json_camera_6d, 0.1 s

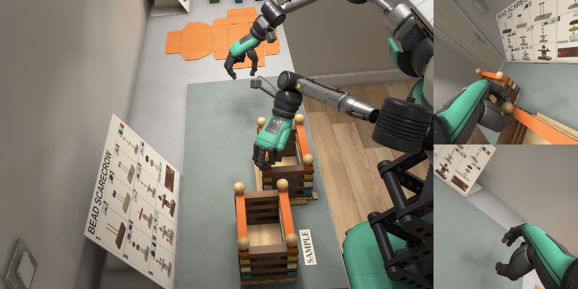R 87 -235 1534, 9 75 66, -100 9 4, 44, tips 15 17 124, 24 76 125, 7 77 126, -10 40 66, -21 39 60. L 134 45 1240, 8 74 67, 59 -58 56, 22, tips 15 -27 124, 24 -64 126, 6 -64 125, -10 -40 62, -21 -40 56. Base. Camera 1886, -10 -74 -67
{"right": {"position": [0.087, -0.235, 1.534], "rotation": [0.027, 0.661, -0.750, -0.995, 0.089, 0.042], "gripper": 0.044, "thumb": [0.015, 0.017, 0.124], "index": [0.024, 0.076, 0.125], "middle": [0.007, 0.077, 0.126], "ring": [-0.010, 0.040, 0.066], "little": [-0.021, 0.039, 0.060]}, "left": {"position": [0.134, 0.045, 1.240], "rotation": [-0.802, -0.353, 0.482, 0.592, -0.578, 0.561], "gripper": 0.022, "thumb": [0.015, -0.027, 0.124], "index": [0.024, -0.064, 0.126], "middle": [0.006, -0.064, 0.125], "ring": [-0.010, -0.040, 0.062], "little": [-0.021, -0.040, 0.056]}, "base": [0.000, 0.000, 0.000]}

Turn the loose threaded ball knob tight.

{"right": {"position": [0.087, -0.235, 1.534], "rotation": [0.027, 0.662, -0.749, -0.995, 0.089, 0.042], "gripper": 0.044, "thumb": [0.015, 0.018, 0.124], "index": [0.024, 0.076, 0.125], "middle": [0.006, 0.076, 0.125], "ring": [-0.010, 0.040, 0.066], "little": [-0.021, 0.039, 0.059]}, "left": {"position": [0.133, 0.044, 1.240], "rotation": [-0.390, -0.597, 0.701, 0.916, -0.329, 0.229], "gripper": 0.007, "thumb": [0.016, -0.041, 0.121], "index": [0.023, -0.057, 0.124], "middle": [0.006, -0.060, 0.123], "ring": [-0.010, -0.040, 0.060], "little": [-0.020, -0.041, 0.054]}, "base": [0.000, 0.000, 0.000]}
